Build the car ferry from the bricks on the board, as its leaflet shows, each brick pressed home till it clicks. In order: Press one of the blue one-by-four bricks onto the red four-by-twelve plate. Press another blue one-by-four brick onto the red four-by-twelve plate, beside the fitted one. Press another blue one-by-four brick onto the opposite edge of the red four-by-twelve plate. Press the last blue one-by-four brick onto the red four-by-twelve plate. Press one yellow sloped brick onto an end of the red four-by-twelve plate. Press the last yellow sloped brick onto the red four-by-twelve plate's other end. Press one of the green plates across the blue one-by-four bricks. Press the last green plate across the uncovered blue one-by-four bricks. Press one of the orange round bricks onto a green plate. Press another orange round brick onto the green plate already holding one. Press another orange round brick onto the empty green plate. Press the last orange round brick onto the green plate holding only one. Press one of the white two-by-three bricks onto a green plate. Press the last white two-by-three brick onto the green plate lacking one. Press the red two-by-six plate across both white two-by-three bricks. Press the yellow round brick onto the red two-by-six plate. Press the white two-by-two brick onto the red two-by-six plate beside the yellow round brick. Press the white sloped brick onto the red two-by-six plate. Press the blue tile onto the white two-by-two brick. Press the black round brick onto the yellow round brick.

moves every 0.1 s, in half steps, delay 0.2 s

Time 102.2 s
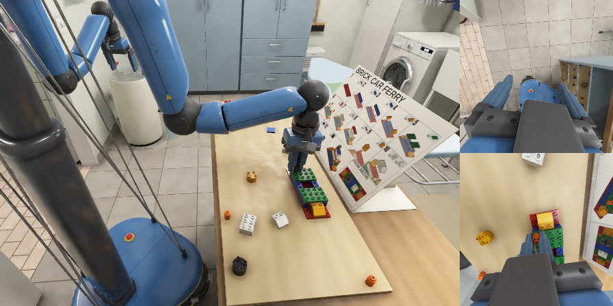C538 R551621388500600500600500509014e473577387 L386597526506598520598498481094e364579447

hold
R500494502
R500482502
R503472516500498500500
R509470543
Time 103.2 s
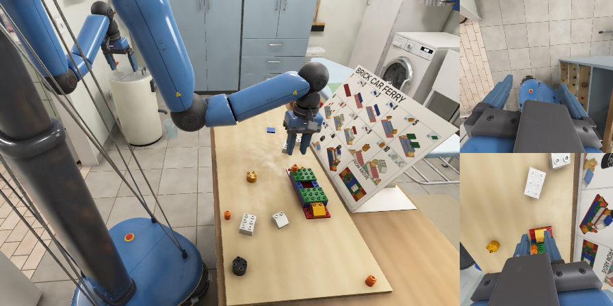C538 R555615408500600499599500511031e480575393 L386597526506598521598498482094e364579447

R524502630502496500500
R523512624502496500500
R521532615500496500500
R515538589500496498500
R509532553
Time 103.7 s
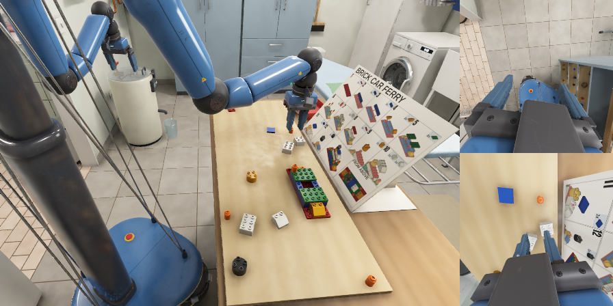C538 R561616440500600500599501515031e491570405 L386597526506598521598498481094e364579447

R505520522
hold
R500500498502500500500
hold
hold
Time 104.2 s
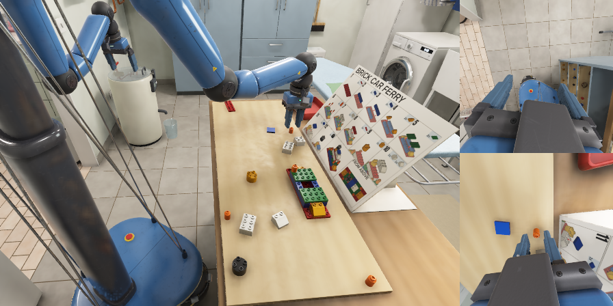C538 R564623453500600499599500516031e495566412 L386597526506598520598498481094e364579447

R500514500
R500528500500498500500
R500526500
R500518500
hold
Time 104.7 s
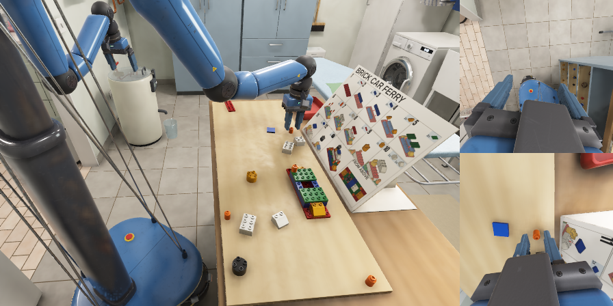C538 R564627453500600500598500517031e496566412 L386597526506598520598498482094e364579447

hold
R500500500
hold
R500500500500500500469
hold
hold
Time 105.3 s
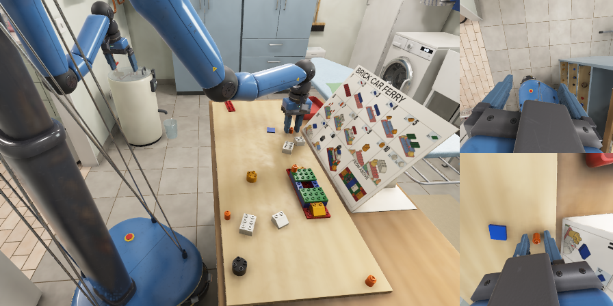C538 R564629453500600500598500517031e495566412 L386597526506598520598498481094e364579447

hold
hold
hold
R500496498
R501488490
R500474474500502500500
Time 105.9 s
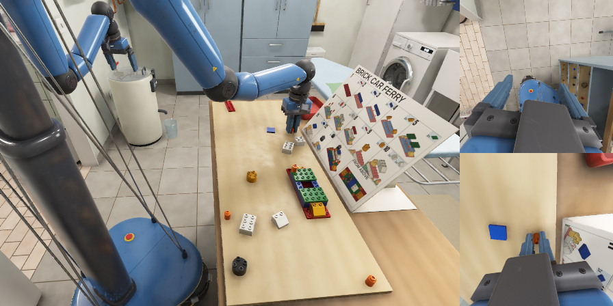C538 R564629453500600500598500517014e495566412 L386597526506598520598498481094e364579447

R500450440
R502432408500504500500
R501430386
R500440374500504502500
R502464372498506502500
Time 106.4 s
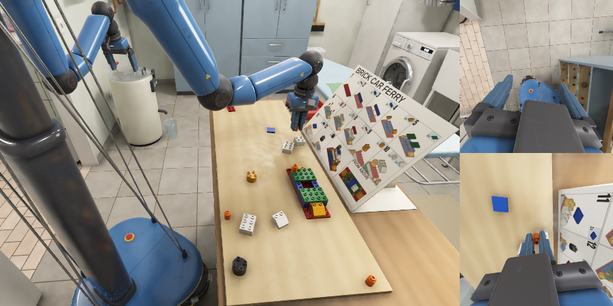C538 R564615434501600501599499515014e491570403 L386597526506598520598498481094e364579447

R502486372498506500500
R502498372498504500500
R501502378498504500500
R502508402498504500500
R500514428
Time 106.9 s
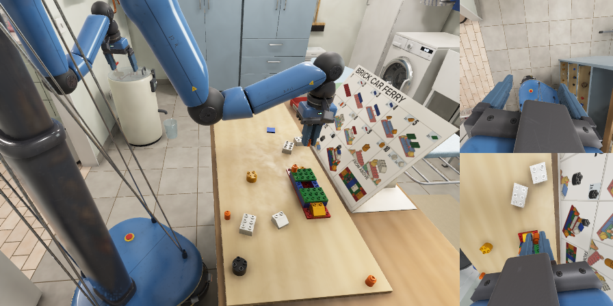C538 R564610399500600500599500510014e487573390 L386597526506598520598498481094e364579447

R500518460
R501518486
hold
R500502500500502500500
R500500500
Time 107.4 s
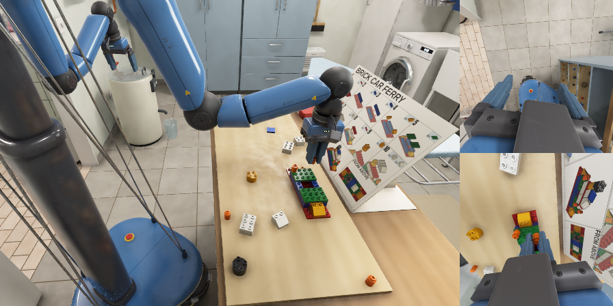C538 R564614389500600500600500509014e486574388 L386597526506598520598498482094e364579447

hold
R500502500
R500512500
R498522502
R498520502
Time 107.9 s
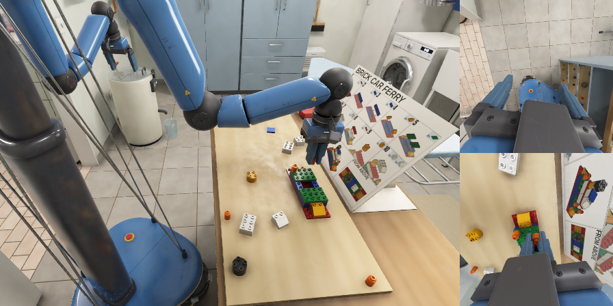C538 R564615389500600500600500508014e486574388 L386597526506598521598498481094e364579447

R500516500
R500510500
R500506500
R500506500
R500506500
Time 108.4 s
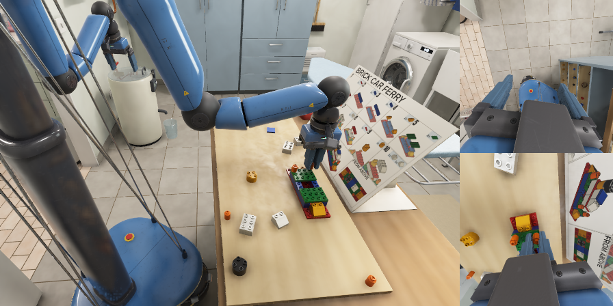C538 R564619389500600500600500508014e485574388 L386597526506598520598498481094e364579447

hold
R498500502
hold
R502502500
hold
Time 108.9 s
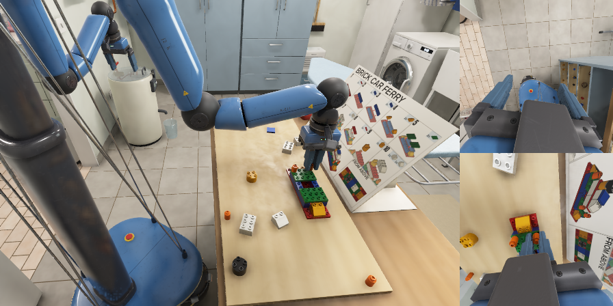C538 R563620389500600500600500508014e484574388 L386597526506598520598498481094e364579447

R502502496
hold
R500502496
R496500498
R496500500
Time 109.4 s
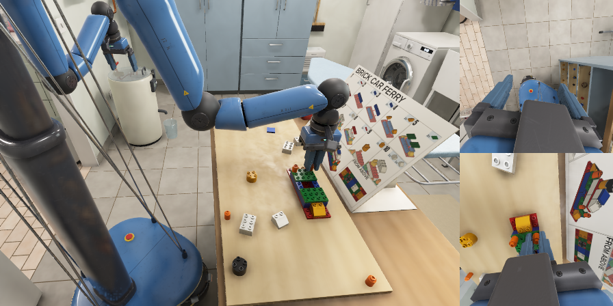C538 R564620389500600500600500508014e485574388 L386597526506598520598498482094e364579447

R498500502
R500502504
R502506502
R502510500
R502510500
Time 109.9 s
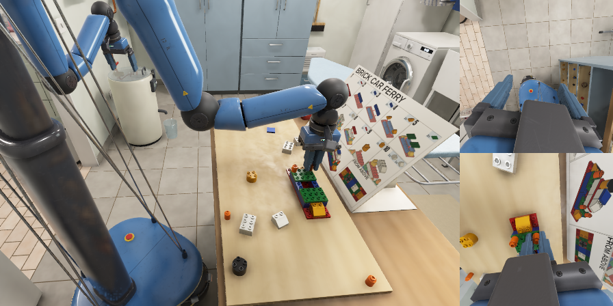C538 R563620389500600500600500508014e484574388 L386597526506598521598498481094e364579447

R502508500
R502506500
R502502500
R502500500
hold
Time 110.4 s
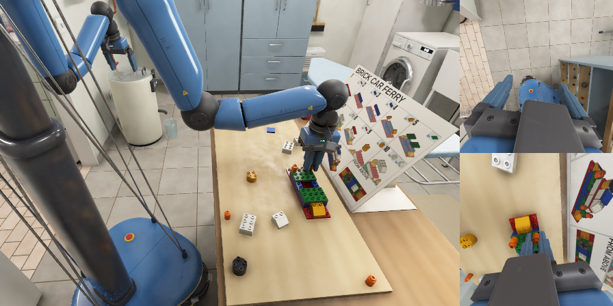C538 R563621389500600500600500508014e485574388 L386597526506598520598498481094e364579447

hold
hold
R500500500500500500517
hold
hold
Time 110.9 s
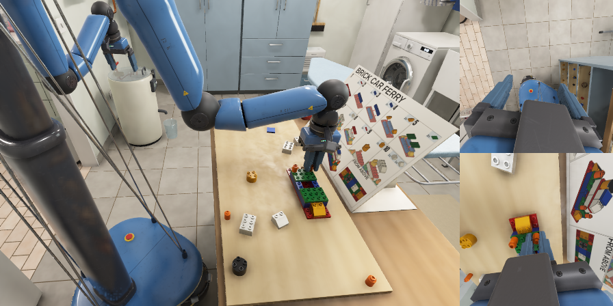C538 R564621389500600500600500508014e484574388 L386597526506598520598498482094e364579447

hold
hold
hold
R498492498
R500482498
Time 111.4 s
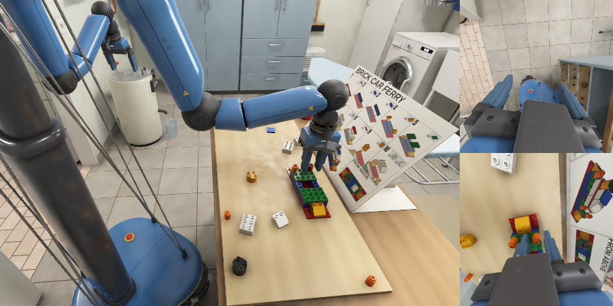C538 R564621389500600500600500508031e484574388 L386597526506598520598498481094e364579447

R503474484500510500500
R506470460500526500500
R510476432500546500500
R516490405500564500500
R519498389500574500500
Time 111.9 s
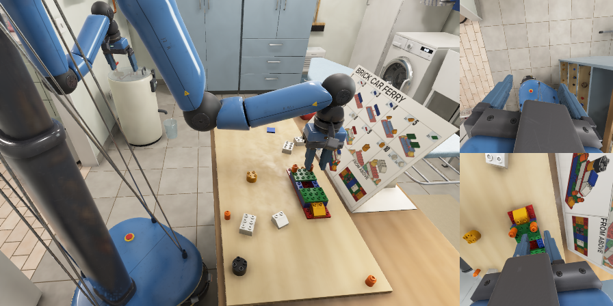C538 R565615383500600500600500494031e486573386 L386597526506598520598498481094e364579447

R519500385500578500500
R519500383500580500500
R519498383500578500500
R519498383498578500500
R517500383498578500500
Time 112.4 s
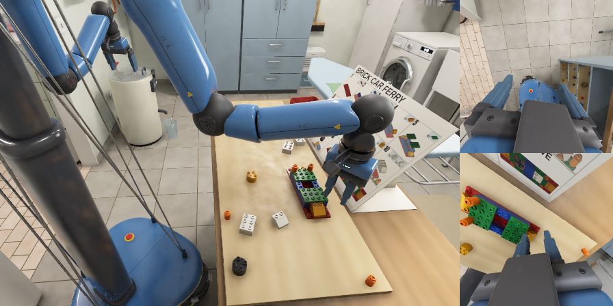C538 R569615352500600501570500429031e493570376 L386597526506598520598498481094e364579447

R519500385500578500500
R519502387500578500500
R516512399498568500500
R513532423498552500500
R509538452498534500500
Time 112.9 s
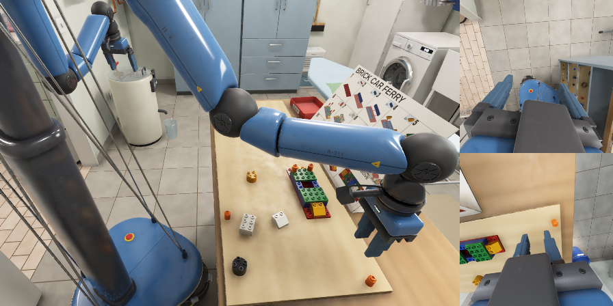C538 R574616319500600501502501400031e504560360 L386597526506598520598498481094e364579447

R503532480498514500500
R500520496
hold
hold
hold
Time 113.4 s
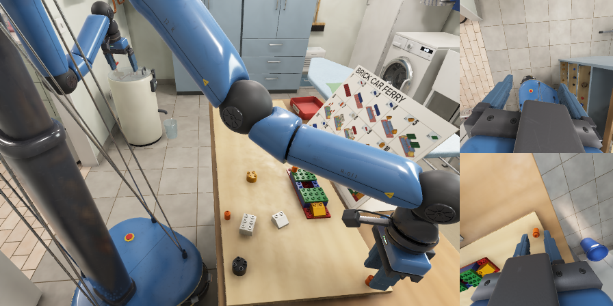C538 R575623310500600500481500402031e509553353 L386597526506598520598498481094e364579447

hold
R502500500500504500500
R502500500500510500500
R502500500500518500500
R500502500500522500500
R500502498500518500500
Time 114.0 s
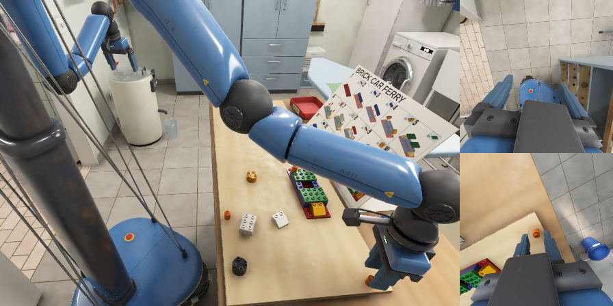C538 R576623310500600500476500403031e509552353 L386597526506598521598498481094e364579447

R500504498500512500500
R500516500
R498526502
R500522500
R500516500
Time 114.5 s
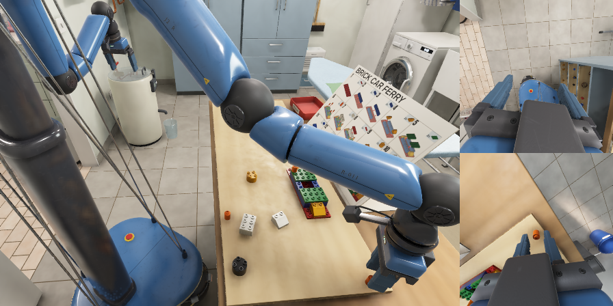C538 R576625310500600500464500407031e510552352 L386597526506598520598498481094e364579447

hold
hold
hold
R500500500
hold
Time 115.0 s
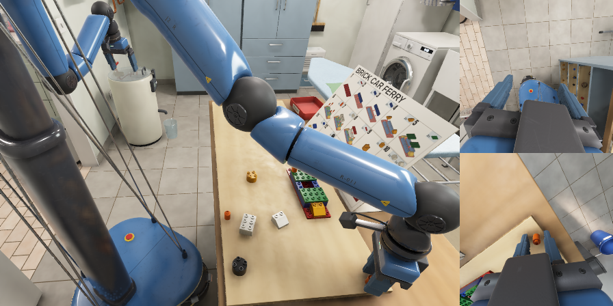C538 R576629310500600500464500407031e510551352 L386597526506598520598498481094e364579447

R500500500500500500469
hold
hold
hold
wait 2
R500498500500502500500
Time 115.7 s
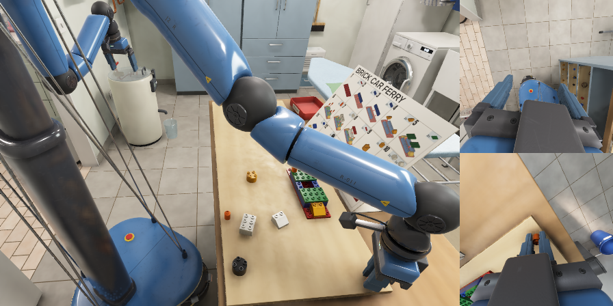C538 R576629310500600500464500407014e510551352 L386597526506598520598498481094e364579447

R495488510500506500500
R491476523500514500500
R479462545500530500500
R470448564500542500500
R463442582500550500500
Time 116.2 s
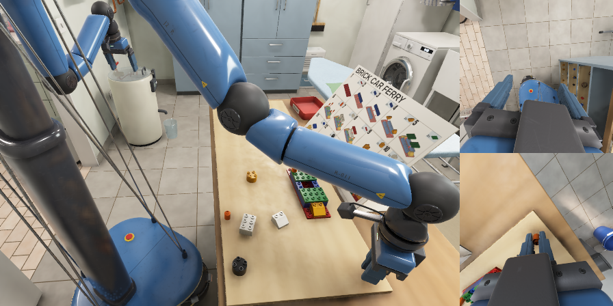C538 R574625314500600500456500410014e508554354 L386597526506598521598498482094e364579447

R454440603502566500500
R447448621502578500500
R444470627502580502500
R447492619502576502500
R458508594502562502500
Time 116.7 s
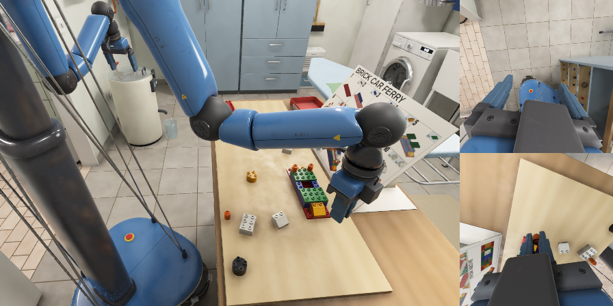C538 R561610345501600499409500458014e489571374 L386597526506598521598498482094e364579447

R472516564502542500500
R486518531502522500500
R495516510
hold
R500502500
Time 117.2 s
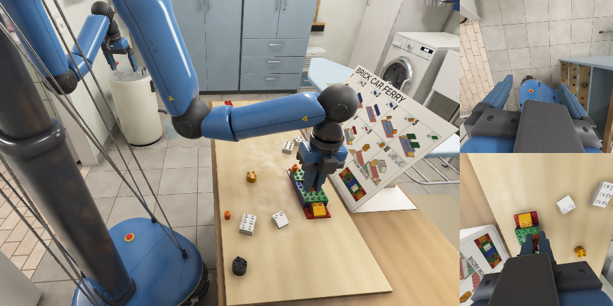C538 R554613360500600500400500491014e480575380 L386597526506598520598498481094e364579447

hold
hold
R500514500
R500526500
R500524500
R500516500
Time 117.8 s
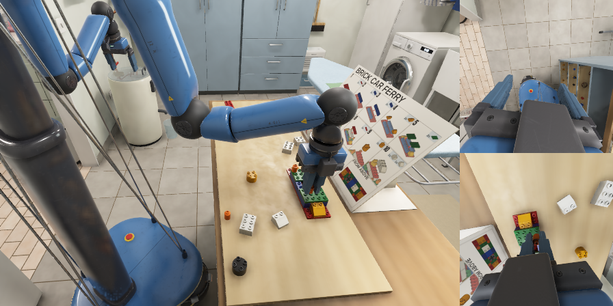C538 R554616360500600500400500491014e479575381 L386597526506598520598498482094e364579447

R500510500
R500506500
R500506500
R500506500
hold
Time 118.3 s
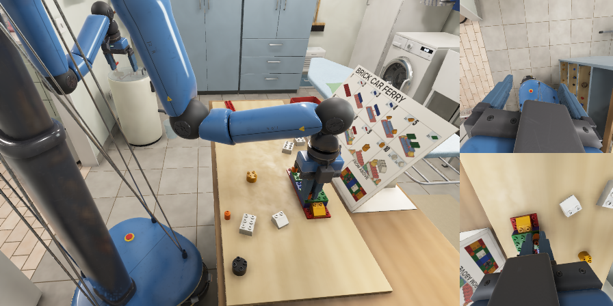C538 R554620360500600500400500491014e478576381 L386597526506598520598498481094e364579447

R500500498
hold
R498500498
R498500500
R498500504
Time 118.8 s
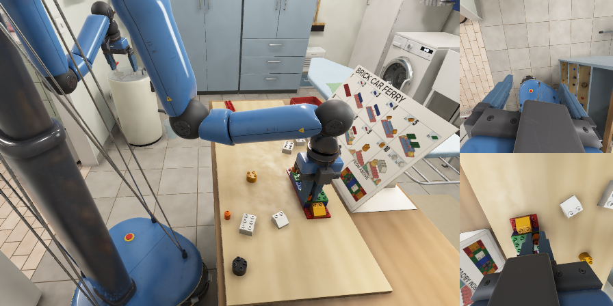C538 R554620360500600500400500491014e478576381 L386597526506598520598498481094e364579447

hold
R502500502
hold
R504500500
R502500498
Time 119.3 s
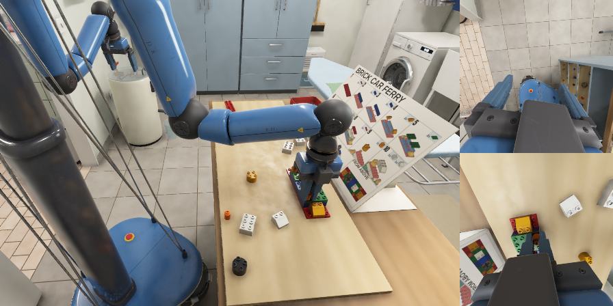C538 R554620360500600500400500491014e478576381 L386597526506598520598498481094e364579447

R500502496
R498506498
R498510500
R498512500
hold
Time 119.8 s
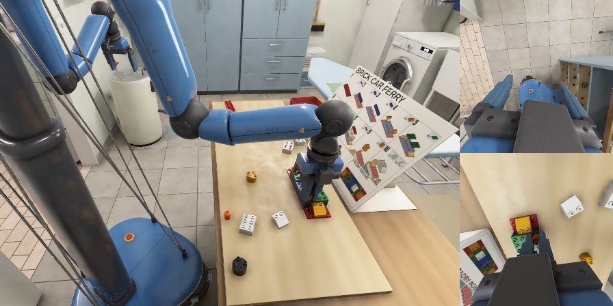C538 R554621360500600500400500491014e478576381 L386597526506598520598498482094e364579447

R498504500
R498502500
R498500500
hold
hold
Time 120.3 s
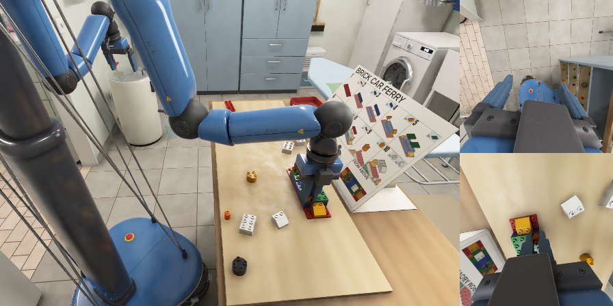C538 R554621360501600500400501491014e478576381 L386597526506598520598498481094e364579447

hold
hold
R500500500500500500510
hold
hold
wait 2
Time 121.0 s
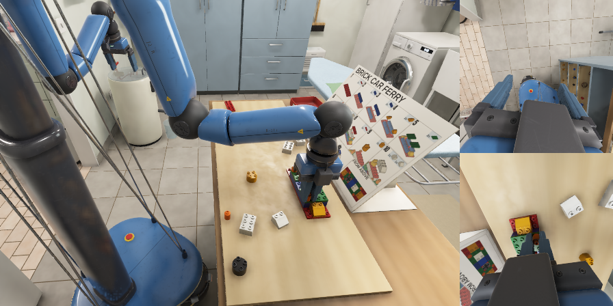C538 R554621360500600500400500491014e478576381 L386597526506598521598498481094e364579447

hold
hold
R500490500
R500476500
R500464500
R500458500
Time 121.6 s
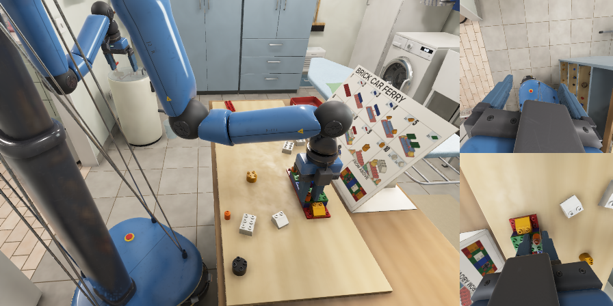C538 R554621360500600500400500491024e478576381 L386597526506598520598498481094e364579447

R500468500
R500486500
hold
hold
hold
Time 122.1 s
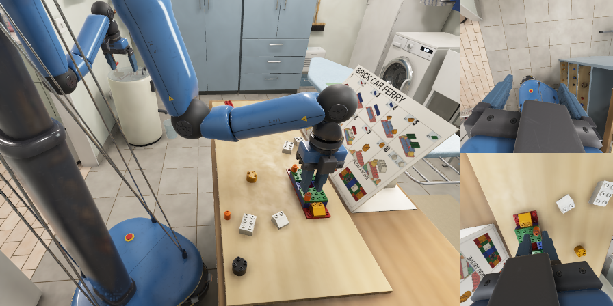C538 R554612360500600500400500491024e480575380 L386597526506598520598498481094e364579447

B500505497
B500516492
B499530486
B499540481
B499544479
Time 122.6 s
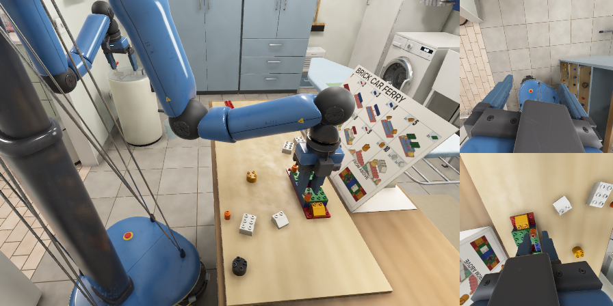C538 R551614359500600500400500492024e477575381 L386596528506598521598499480094e362579449

B500541480
B500534484
B500522489
hold
hold
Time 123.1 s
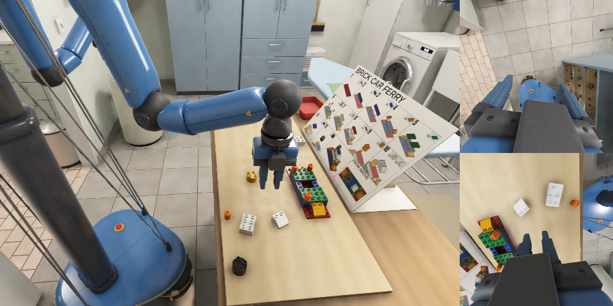C538 R526612361501600500400501500024e455575387 L374597541508598519596497473094e345579464

hold
hold
hold
hold
hold
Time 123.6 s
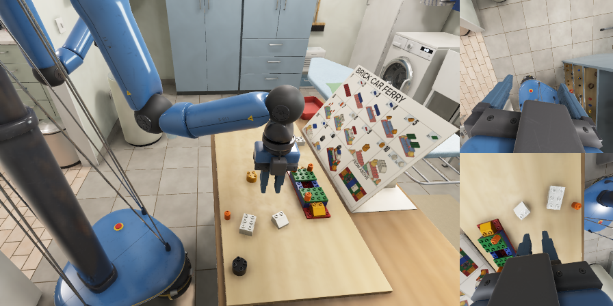C538 R528613360500600500400500500024e455575387 L376597540507598520596498473094e346579464

hold
hold
hold
R486494495500500500507
R467488490
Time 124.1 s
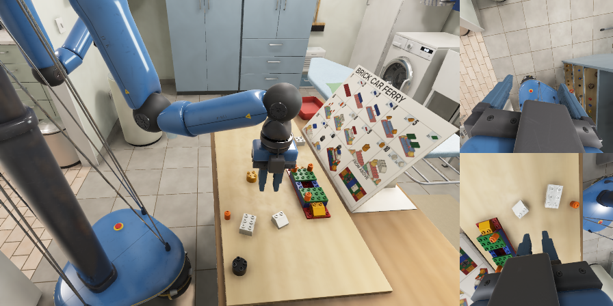C538 R528613360500600500400500500024e455575387 L376597540508598520596498473094e346579464

R431498476
R400516462
R402540460500502500500
R422556469
R453550483
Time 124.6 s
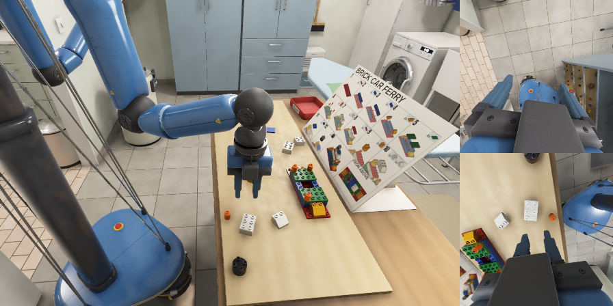C538 R508616353501600500400501501031e441578391 L375597540508598520596498473094e346579464

R482530493
R498514498
hold
hold
hold
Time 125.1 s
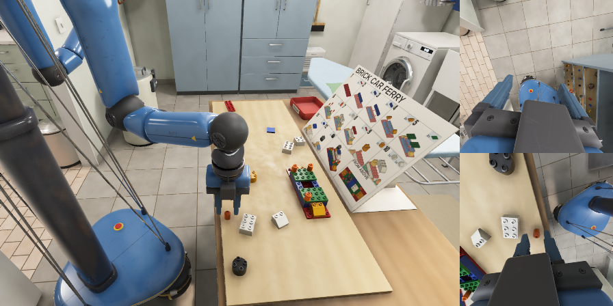C538 R502624351500600500400500501031e435579393 L375597540508598520596498473094e346579464

R498512500500500502500
R498526500
R500526500
R500518500
R498510500
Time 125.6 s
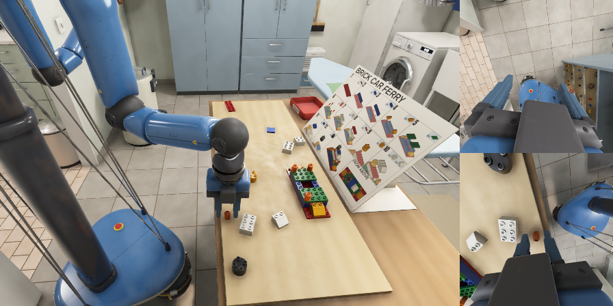C538 R502627351499600500400499501031e435579393 L375597540508598520596498473094e346579464

hold
hold
hold
R502498500500500500469
hold
R500500500
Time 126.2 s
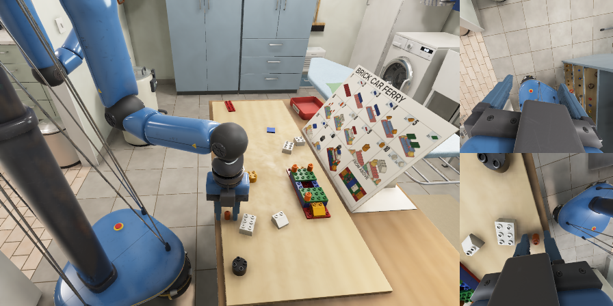C538 R501629351499600500400499501031e435579394 L375597540508598520596498473094e346579464

hold
hold
hold
R506494500
R516482501
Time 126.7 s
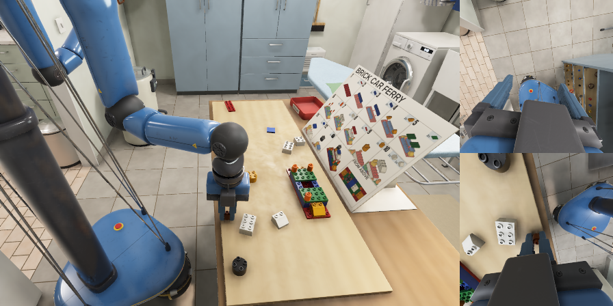C538 R502629351499600500400499501014e435579394 L375597540508598520596498473094e346579464

R542462507500498500500
R575440513
R605430516500496500500
R621434519502494500500
R627450522502494500500
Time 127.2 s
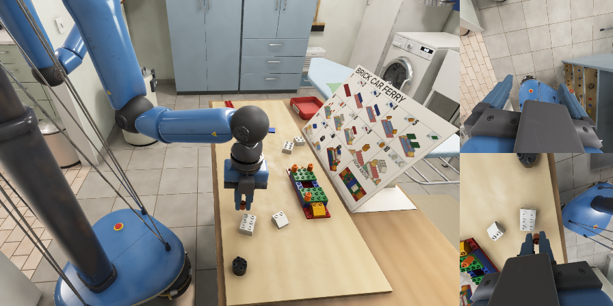C538 R518617353499600499400499499014e448577388 L375597540508598520596498473094e346579464

R629474522500496498500
R627492522500496498500
R625498522500494498500
R611504519500494498500
R585512513
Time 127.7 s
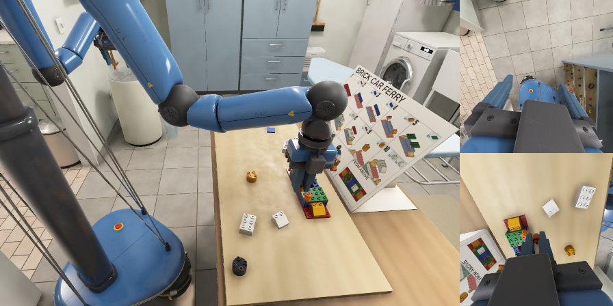C538 R553610359499600500400499494014e479564382 L375597540508598520596498473094e346579464

R554516507
R522518501500498498500
R504516500
R498508500500500498500
hold
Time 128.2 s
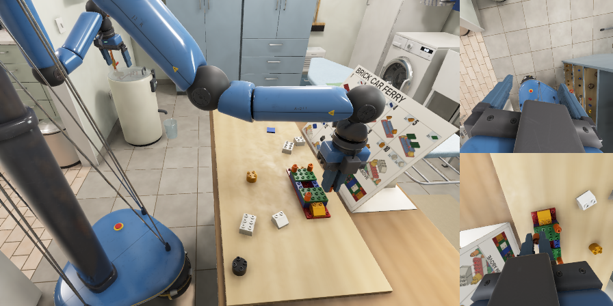C538 R567614361499600500400499492014e490556381 L375597540508598520596498473094e346579464

hold
hold
R500512500
R498524502
R498522502
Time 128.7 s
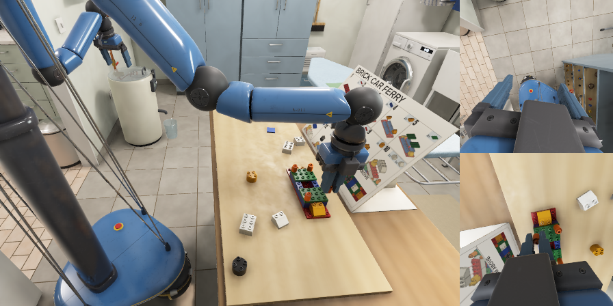C538 R566615361500600500400500492014e489556381 L375597540508598520596498473094e346579464

R498516502
R500510500
R500508500
R500506500
R500504500
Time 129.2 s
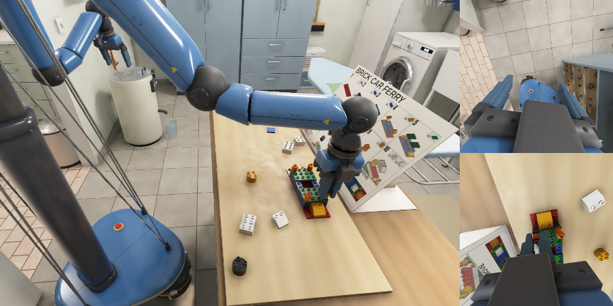C538 R566620361500600500400500492014e489556381 L375597540508598520596498473094e346579464

R500502498
hold
R500502498
R498502498
R496502500
R496502502
